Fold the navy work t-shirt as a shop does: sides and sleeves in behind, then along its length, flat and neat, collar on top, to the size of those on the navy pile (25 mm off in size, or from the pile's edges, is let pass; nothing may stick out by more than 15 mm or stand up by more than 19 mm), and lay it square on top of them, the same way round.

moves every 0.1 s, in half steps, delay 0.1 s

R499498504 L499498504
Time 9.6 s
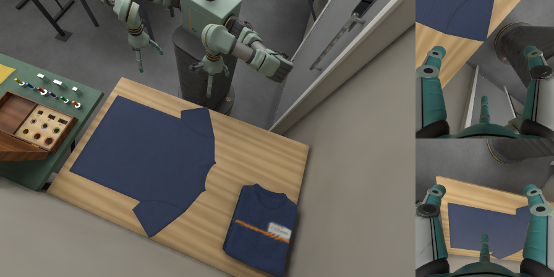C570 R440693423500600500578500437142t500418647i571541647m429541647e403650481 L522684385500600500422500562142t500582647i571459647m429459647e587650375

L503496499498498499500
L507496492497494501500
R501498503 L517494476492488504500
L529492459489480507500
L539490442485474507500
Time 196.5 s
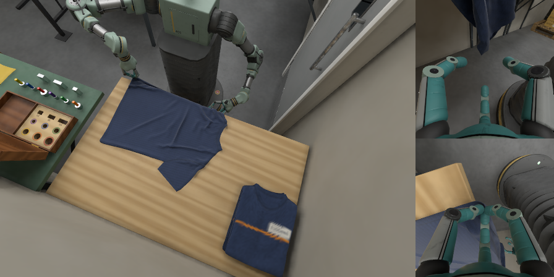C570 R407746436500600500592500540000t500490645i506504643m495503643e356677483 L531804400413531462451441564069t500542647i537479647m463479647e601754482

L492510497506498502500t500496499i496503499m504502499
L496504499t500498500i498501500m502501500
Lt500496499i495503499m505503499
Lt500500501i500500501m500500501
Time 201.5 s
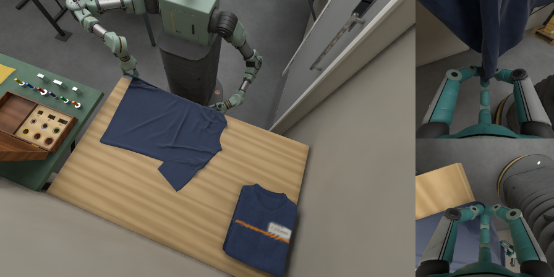C570 R407746436500600500592500540000t500490645i506504643m495503643e356677483 L521798393413531462451439562002t500511643i508496643m492497643e601755474

hold
Lt500496498
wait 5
L502496505
L505496510501502498500
L511494518503504497500
L514492528505506493500
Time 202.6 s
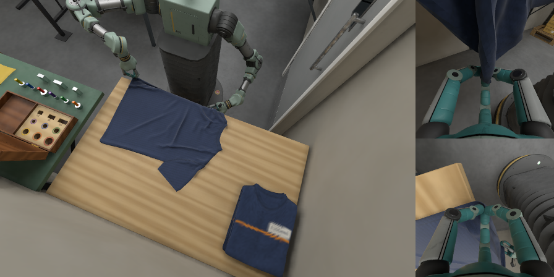C570 R407746436500600500592500540000t500490645i506504643m495503643e356677483 L522797394413532464451439562002t500511643i508496643m493497643e602754475

L518490538507508492500
L524486546510510491500
L528484554513512488500
L531478557513514486500
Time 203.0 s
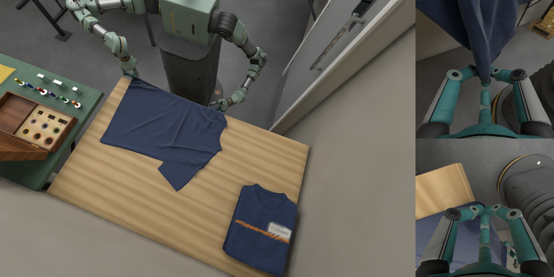C570 R407746436500600500592500540000t500490645i506504643m495503643e356677483 L526796402413540471451438561002t500511643i508496643m493497643e609747476

L529476557513516486500
L527474552513516486500
L524470546515516486500
L523466542517514487500
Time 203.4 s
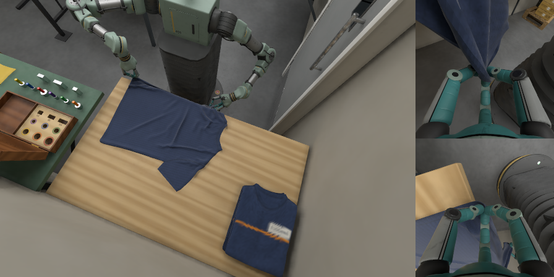C570 R407746436500600500592500540000t500490645i506504643m495503643e356677483 L530792411415549482451437561002t500511643i508496643m492497643e618736474

R500496500 L522464540519514488500
L520460539519514488500
L518458538518514485500
L517454536518514485500
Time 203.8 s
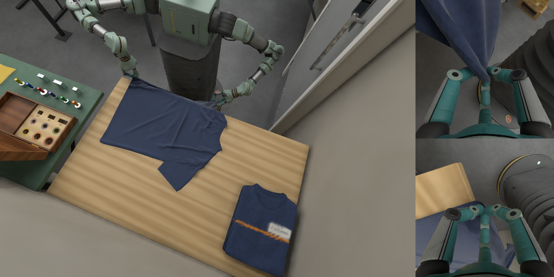C570 R407746436500600500592500540000t500490645i506504643m495503643e356677483 L534786417417556493451435558002t500511643i508496643m492497643e626724468

L517452531517514487500
L515450529517514487500
L514450526519514488500t500496498
R501496503 L513450524517516487500e513440456
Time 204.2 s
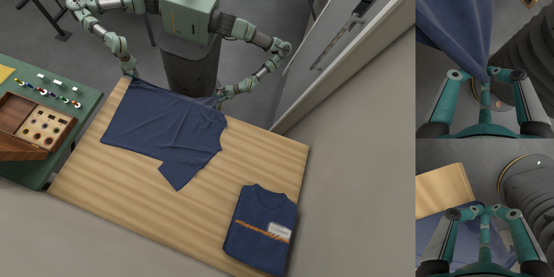C570 R407746436500600500592500540000t500490645i506504643m495503643e356677483 L537779422422563505450433555002t500511643i508496643m492497643e630711461

L510450520517516487500e508456465
L509448518518514485500e505470474
R499496502 L509446516514514484500e502478477
L507446515513512481500e500486481
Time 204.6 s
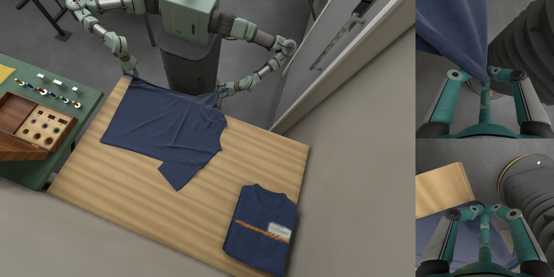C570 R407746436500600500592500540000t500490645i506504643m495503643e356677483 L538771425429568518449432552002t500511643i508496643m493497643e631705456

R499494502 L508446513511512481500e498486476
R499494502 L507444511512512479500e497490471
R499492502 L507442509510512478500e495486465
R499492502 L507442509510512478500e495484460
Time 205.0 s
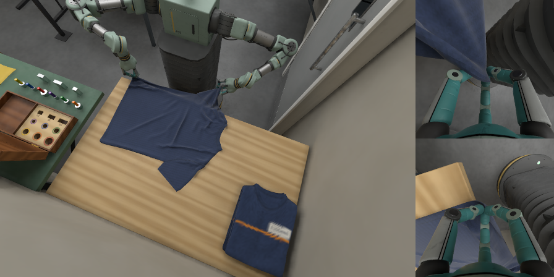C570 R407745436500600500592500540000t500490645i506504643m495503643e356676483 L540762427439574527444435552002t500511643i508496643m493497643e631703452

R499490502 L506440508510512478500e494472449
R499490502 L506440508512512479500
R497488501 L504438506512514479500
R497488501 L502436505511512481500
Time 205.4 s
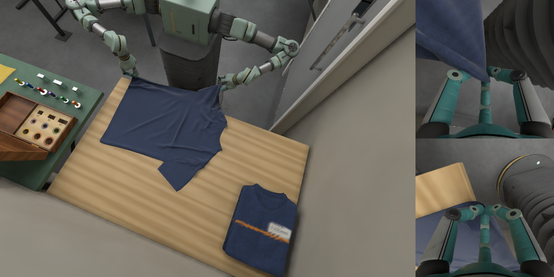C570 R407744436500600500592500540000t500490645i506504643m495503643e356676483 L541753428451580535440440552002t500511643i508496643m493497643e630698444

R497488501 L501434503509512480500
R499488502 L498434499507510479500
R499486502 L496432494505508479500
R497484501 L494432487503508478500m508503496
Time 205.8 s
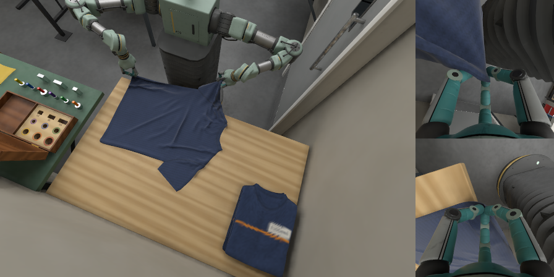C570 R407742436500600500592500540000t500490645i506504643m495503643e356675483 L541741428465584542435446554002t500511643i508496643m493497643e627687433

R497484501 L492430480502506477500
R497484501e503486499 L490430473502506477500
R499486502 L488432473501504479500t500495498i492504496
R499488502 L486438472502504482500
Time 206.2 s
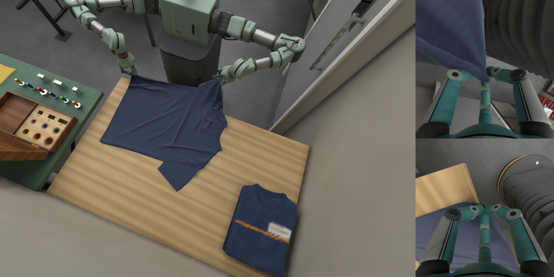C570 R407740435500600500592500540000t500490645i506504643m495503643e356673484 L540731424476587543431453555002t500511643i508496643m493498643e620671422

R499490502 L490448475501504485500
R499490502 L491456478502504488500
L495468485501502492500
R499494502 L497478490
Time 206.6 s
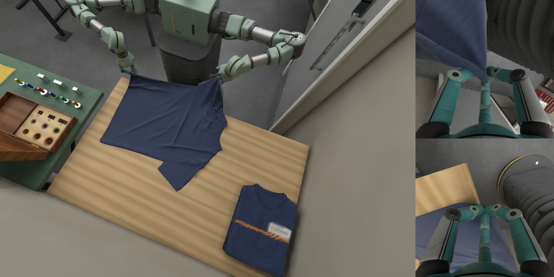C570 R406738435500600500592500540000t500490645i506504643m495503643e356672484 L539723420484588545429458557002t500510644i508496643m493498643e614661417

L499488497
hold
hold
hold
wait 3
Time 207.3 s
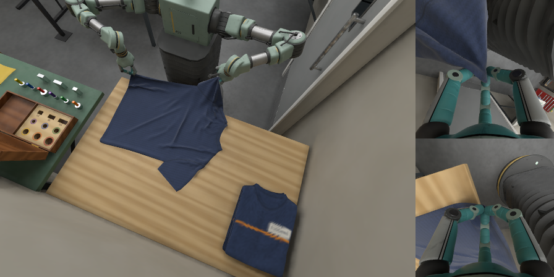C570 R406738435500600500592500540000t500490645i506504643m495503643e356672484 L539722419484588545428459556002t500510644i508496643m493498643e613660417

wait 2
L500496500
R499496502 L497494497498498499500
R498494499 L495490490498496499500
R499492497 L493484485498494499500e494494494
R498490495 L491480478498490499500e492494493
R498490493 L489476471498488499500
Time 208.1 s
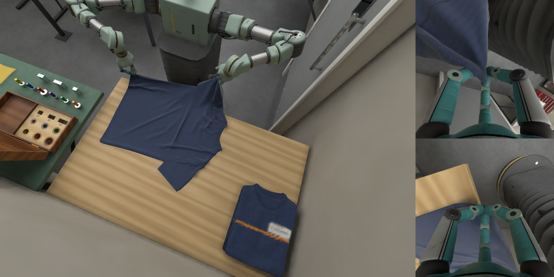C570 R406738435500600500592500540000t500490645i506504643m495503643e356672484 L538721417484589543427460555002t500510644i508496643m493498643e613659416

R497488490 L487474464498484499500
R495486490 L485470459497482501500m509503496
R494484487 L482468455496480501500
R494484487 L480468453496478501500
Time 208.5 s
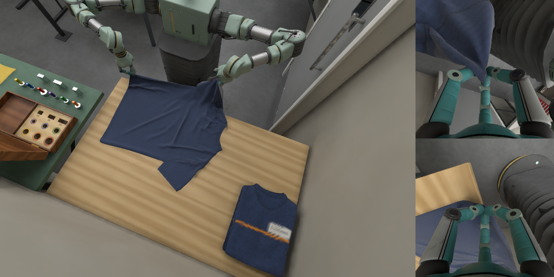C570 R405736433500600500592500540000t500490645i506504643m495503643e356671483 L535716409479589540422460548002t500510644i508496643m493498644e611656415

R494484487 L481468451496478501500t500495498i491504496
R495486485 L481468451496478501500
R495486485 L480468453496478501500t500494498m509503495
R495486485 L480470453496478501500i491505495
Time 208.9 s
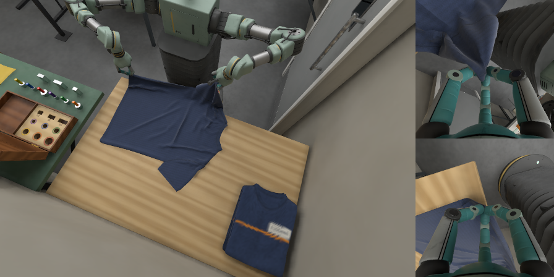C570 R404734430500600500592500540000t500490645i506504643m495503643e357669482 L532712402475590536417461539002t500510644i508496644m493498644e608653414

R495486485 L480470453496478501500i490505495
R493488483 L480472453496478501500t500494497m510504495
R493488483 L480472453494476500500e481488487
R493490483 L480476453494476500500t500493497
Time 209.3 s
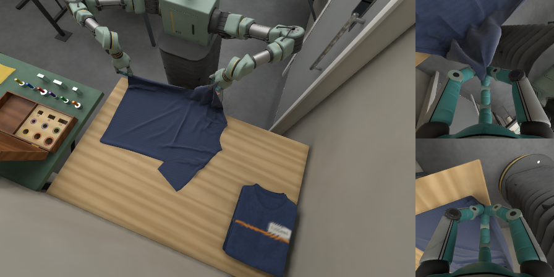C570 R403732427500600500592500540000t500490645i506504643m495503643e358668481 L528707393471591530412462529001t500510644i508496644m493498644e605650413

R493490483 L481478451496478501500m510504494
R493492483 L482480449496478501500
R492494480 L480484448496478501500i489506494
R492496480 L478488448496478501500
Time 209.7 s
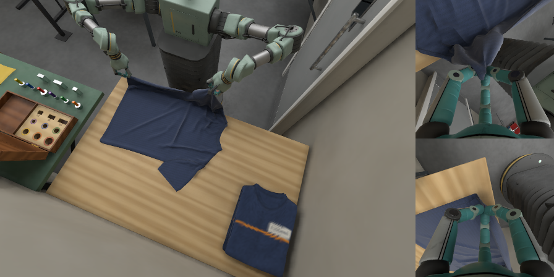C570 R402731424500600500592500540000t500490645i506504643m495503643e358668479 L525704383467591523409462517001t500510645i508496644m493498644e602648410

R492498480 L478494448496478501500
R491498482 L478498448496478501500
R491500482 L478502448496476501500
R493502483 L480506448494476500500
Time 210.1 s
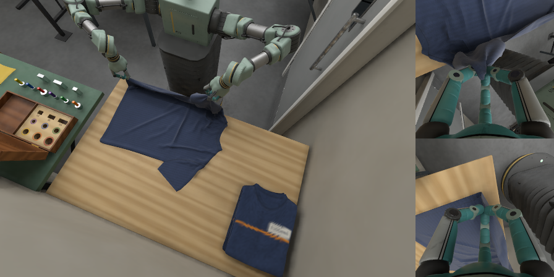C570 R401731421500600500592500540000t500490645i506504643m495503643e359667477 L521703375464592518408462507001t500510645i508496645m493498644e598646408

R494504481 L480510448496476501500
R494504481 L480516448496478501500
R492504480 L481518451496478501500e475510474
R493506483 L480522453494478500500
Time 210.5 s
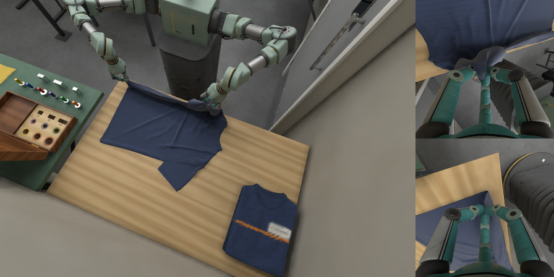C570 R400732417500600500592500540000t500490645i506504643m495503643e360668475 L517706366462592510407462495001t500510645i508496645m493498644e594646404

R493508485 L482524455494478500500
R495508485 L482526455494478500500
R495508485 L481528457496478501500
R495510485 L481528457496476501500
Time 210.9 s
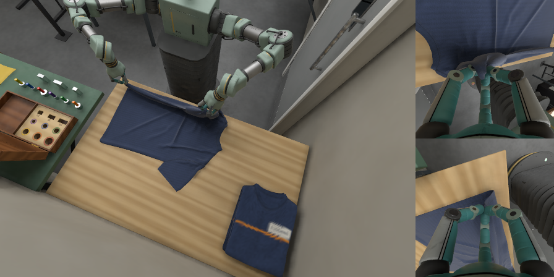C570 R398733414500600500592500540000t500490645i506504643m495503643e361669473 L514710357462592503409462485001t500510645i508496645m493498644e590647401

R493510485 L483530458496476501500
R493510485 L483530458495478502500
R495510485 L483532458495478502500
R495510485 L482534460496478501500
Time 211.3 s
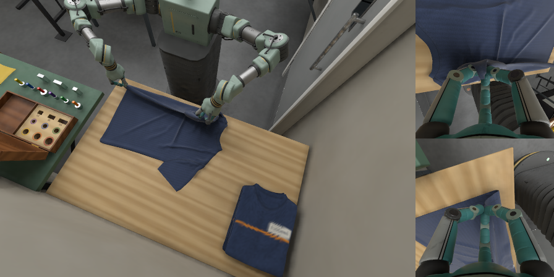C570 R397735411500600500592500540000t500490645i506504643m495503643e361670471 L511716349461592495412461473001t500510645i508496645m493498644e586649398

R495512485 L482534460494478500500
R495512485 L482536460494478500500
R495512485 L484538461496478501500
R495512485 L484540461496476501500
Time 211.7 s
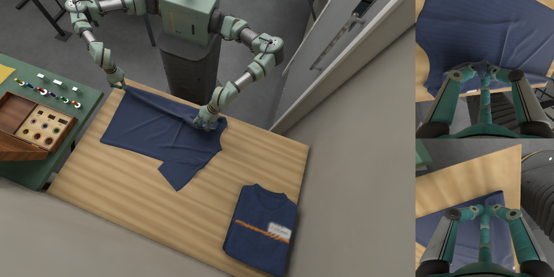C570 R396738408500600500592500540000t500490645i506504643m495503643e362671469 L508723341462592488416460462001t500510645i508496645m493498644e581650394

R495512485 L484544461496476501500e465526473
R495514485 L483546462494478500500
R496514488 L484548467496478501500
R496514488 L487546470496480501500
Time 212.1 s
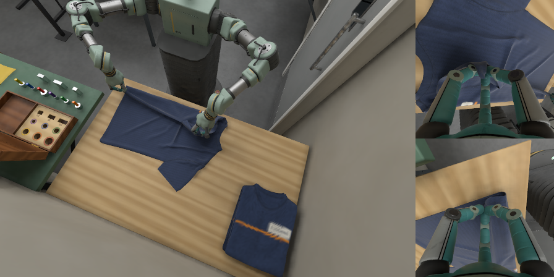C570 R395740405500600500592500540000t500490645i506504643m495503643e363673467 L505730335464591481421459454001t500510645i508496645m493498644e576654391

R495512490 L489544477496482501500
R496512492 L491540482496484501500
R498510495 L494534487496486501500
R499508497 L496526492497488501500
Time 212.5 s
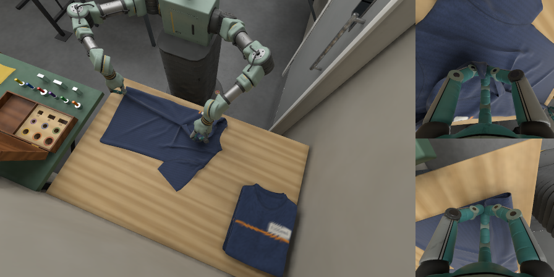C570 R394743403500600500592500540000t500490645i506504643m495503643e363674466 L503739330466591476427458446001t500510645i508496645m493498644e572656388

R499504497 L498518495498492499500
L501512498
hold
hold
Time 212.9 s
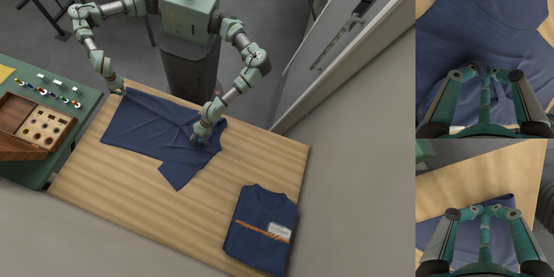C570 R394744403500600500592500540000t500490645i506504643m495503643e364675466 L503741329467591474429458444001t500510645i508496645m493498644e570657387

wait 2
L499496504
L500492506
L499486508
R502496505 L501474515501502496500
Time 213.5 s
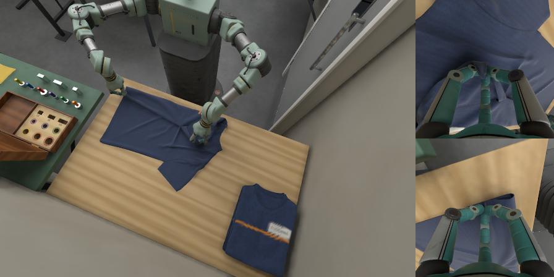C570 R394744403500600500592500540000t500490645i506504643m495503643e364675466 L503741330467591474429458444001t500510645i508496645m493498644e571657388

R502494505 L501462522502504494500
R504492508 L500450530503506492500
R504490508 L500444536503508492500
R504490508 L501442540503508492500e505468515
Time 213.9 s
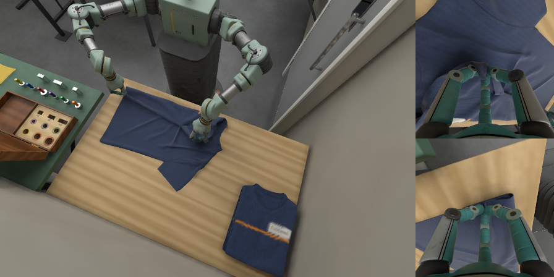C570 R395743403500600500592500540000t500490645i506504643m495503643e363674466 L503734334470592476426461445001t500510645i508496645m493498644e571651390

R504490508 L502442543503508492500
R503490510 L503446546503508491500
R503490510 L503448546503508491500
R503490510 L502450549505508491500
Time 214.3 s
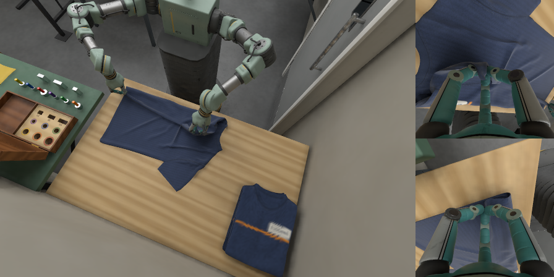C570 R395742404500600500592500540000t500490645i506504643m495503643e363673467 L503726340473594478422465448001t500510645i508496645m493498644e573645393

R504490508 L503450552507506492500
R504490508 L504452554509506493500
R504490508 L504454556509506493500
R504490508 L504458561509508493500
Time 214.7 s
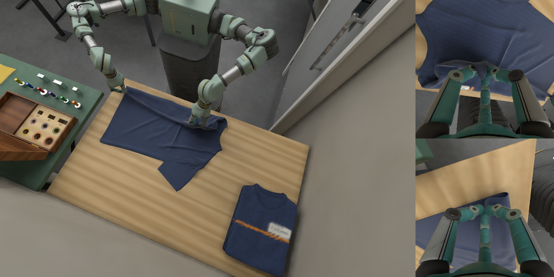C570 R396741405500600500592500540000t500490645i506504643m495503643e363673468 L504719348476596483419471450001t500510645i508496645m493498644e574639397

R504490508 L504460561507508492500
R504490508 L504464563508508490500
R503492510 L504470563508508490500e499478515
R504492508 L503474565508508490500e503490510
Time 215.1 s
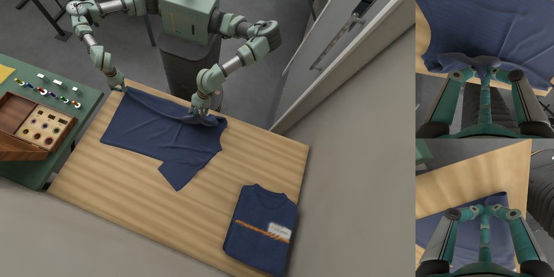C570 R396739406500600500592500540000t500490645i506504643m495503643e362672468 L505712358480597488415477452001t500510645i508496645m493498644e574633401

R504492508 L503478565507508492500e509500505
R506490508 L503480565507506492500e506496506
R506490508 L502482566507506492500
R503490510 L502484568507508492500
